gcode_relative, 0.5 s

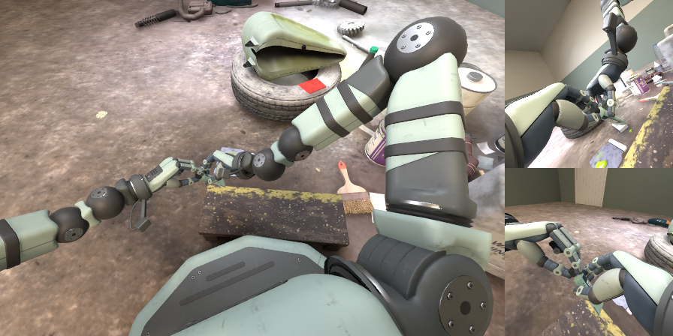R 440 -24 232, 0 69 -73, 100 0 0, 17, tips 13 22 105, 20 51 105, 5 52 104, -8 36 47. L 439 1 249, 0 -73 -69, -43 62 -66, 3, tips 13 -32 104, 21 -52 106, 5 -42 104, -9 -37 47. Camera 117 -26 738, 50 -20 -84, -37 -93 0

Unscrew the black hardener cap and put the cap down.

T1 G91 G1 X0.0 Y0.0 Z0.0 A0.0 B0.0 C0.0 S2.6
T1 M100 (thumb) -0.5 -1.9 1.2
T1 M100 (index) 0.1 1.1 0.1
T1 M100 (middle) 0.4 0.9 0.5
T2 G91 G1 X-4.1 Y-0.8 Z0.7 A12.5 B33.6 C38.8 S0.0
T2 M100 (thumb) -0.4 1.0 0.5
T2 M100 (middle) -0.2 -1.1 0.7
